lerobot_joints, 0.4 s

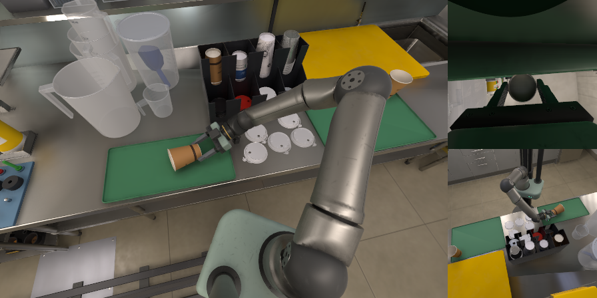R joints 4 62 45 110 35 48 43, 292 390 35, -67 64 -37, -69 -72 0, 61. Torso joints 497. Base. Head 20 60. Camera -5 173 671, 47 17 -87, 35 -94 0
{"j1.pos": 3.8, "j2.pos": 62.3, "j3.pos": 44.7, "j4.pos": 110.5, "j5.pos": 34.9, "j6.pos": 47.8, "j7.pos": 42.9, "grip.pos": 55, "t1.pos": 497.2, "forward.pos": 0.0, "left.pos": 0.0, "turn_left.pos": 0.0, "pan.pos": 20.3, "tilt.pos": 60.3}

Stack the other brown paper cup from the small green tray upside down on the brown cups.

{"j1.pos": 1.4, "j2.pos": 54.0, "j3.pos": 44.5, "j4.pos": 109.4, "j5.pos": 32.3, "j6.pos": 52.0, "j7.pos": 47.9, "grip.pos": 48, "t1.pos": 497.3, "forward.pos": 0.1, "left.pos": 0.0, "turn_left.pos": 0.0, "pan.pos": 20.4, "tilt.pos": 60.3}
